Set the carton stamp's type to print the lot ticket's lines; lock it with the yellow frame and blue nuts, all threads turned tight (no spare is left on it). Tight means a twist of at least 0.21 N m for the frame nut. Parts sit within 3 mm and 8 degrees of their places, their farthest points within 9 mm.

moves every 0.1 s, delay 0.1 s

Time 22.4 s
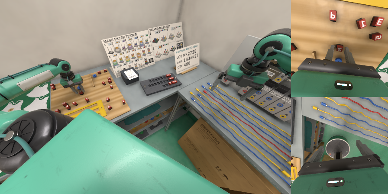C551 R593587325500600500588500452110e647545249 L382633370500600500411500455035e351567283 E529551

L500502498
hold
L500499499
L501499499501500500465
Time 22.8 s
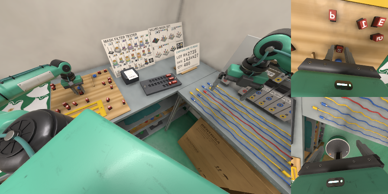C551 R593587325500600500588500452110e647545249 L382635370500600500411500455035e351567283 E529551

hold
hold
hold
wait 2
L500494499
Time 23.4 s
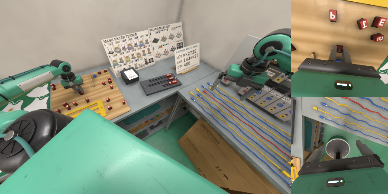C551 R593587325500600500588500452110e647545249 L382635370500600500411500455019e350567283 E529551

L500487499e501503502
L502478499e501503502
L507472498500499500500e500500501
L521476497500495500500e501499507
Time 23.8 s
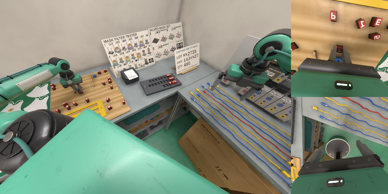C551 R593587325500600500588500452110e647545248 L382630370500600500411500455019e351568282 E529551

L537484497499491500500e503498517
L551492498499488500500e505495526
L560497499500485500500e507493532
L564499499500484500500
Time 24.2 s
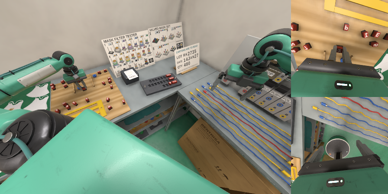C551 R594587325500600500588500452110e647545249 L396623370500600500417500444019e352567288 E529551

L563499500500484500500
L563499502500484500500
L563499505500484500500
L562499506500484499500
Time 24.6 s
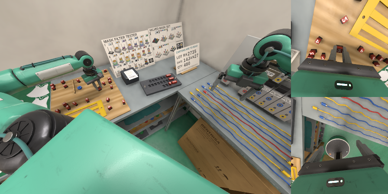C551 R593587325500600500588500452110e646545249 L427623371499600500434499424019e359559312 E529551

L561499508500484499500
L561498510501484500500
L560498511501484500500
L560499513500484500500e547484549
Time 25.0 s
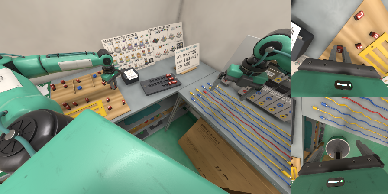C551 R593587324500600500588500452110e646545248 L450623374499600500451500413019e370555328 E529551

L559499515500484500500
L559498517501484500500
L559499517501484499500
L558499520501484499500e557492533
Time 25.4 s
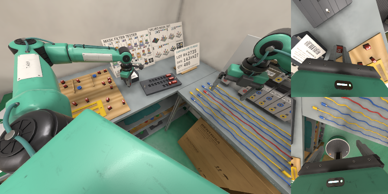C551 R593587324500600500588500452110e646545248 L475623381499600500473499404019e390549347 E529551

L557499522500484500500
L557498524500484500500
L556499524501485500500
L556499527501485500500e562502517
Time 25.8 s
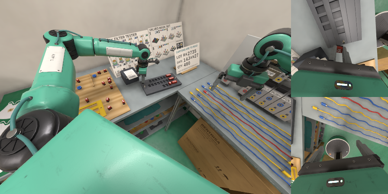C551 R593587324500600500588500452110e646544248 L500623391499600499497499400019e415547360 E529551

L555499529501484500500e564502513
L555498531501484499500e565505509
L553499531501485499500e566509505
L547500530501486500500e563511500
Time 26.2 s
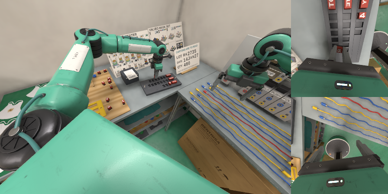C551 R593587324500600500588500452110e646545248 L524623403500600499520499402019e441547365 E529551

L538501526501488500500e556512497
L523507517501493500500
L509512508501497500500
L501513503
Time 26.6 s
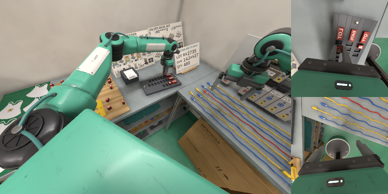C551 R593586324500600500588500452110e645544248 L541624413499600499536499407019e462551365 E529551

L498509501
hold
hold
L499499499
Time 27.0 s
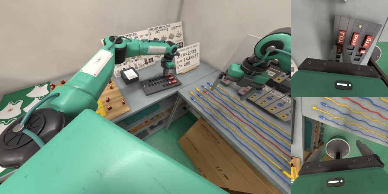C551 R593586324500600500588500452110e646544248 L541628414500600500537500407019e464554364 E529551

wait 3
L498499498
hold
L498499499
hold
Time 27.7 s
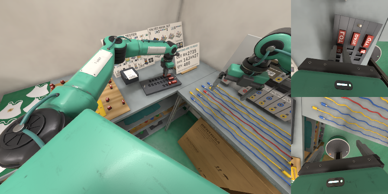C551 R593586324500600500588500452110e646544248 L541628414499600500537500407019e464554365 E529551

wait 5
L500500499
L500502498
L500503498
L499504499
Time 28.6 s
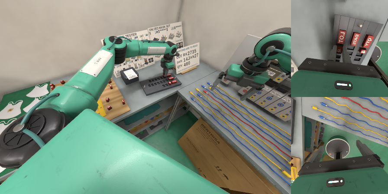C551 R593586324500600500588500452110e646544248 L541629414499600500537500407019e464555364 E529551

L499505499
L499505499
L500504499
L500504499
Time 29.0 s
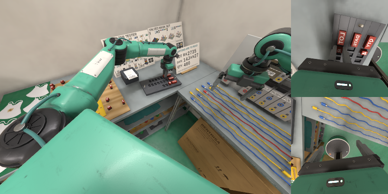C551 R593586324500600500588500452110e646544248 L541632414500600500537500407019e464556364 E529551

L499503499
hold
hold
L499501499500500500513
